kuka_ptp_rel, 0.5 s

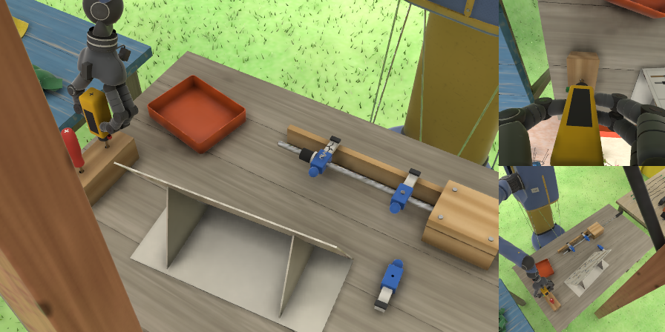R joints 112 42 -123 82 -57 6 34, 987 -394 147, 35 4 -94, -13 99 -1, 36, tips 0 -32 158, 15 26 160, -15 26 160. Torso joints 679. Camera 1431 461 1043, -47 -44 -76, -65 76 -4

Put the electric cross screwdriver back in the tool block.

PTP_REL {A1 -0.12, A2 -0.04, A3 0.01, A4 -0.08, A5 0.07, A6 -0.02, A7 -0.02}
GRIP(39.4)
SET_thumb({thumb_x 0.0, thumb_y -19.9, thumb_z 7.3})
SET_index({index_x 0.0, index_y 17.1, index_z 6.7})
SET_middle({middle_x 0.0, middle_y 17.1, middle_z 6.4})
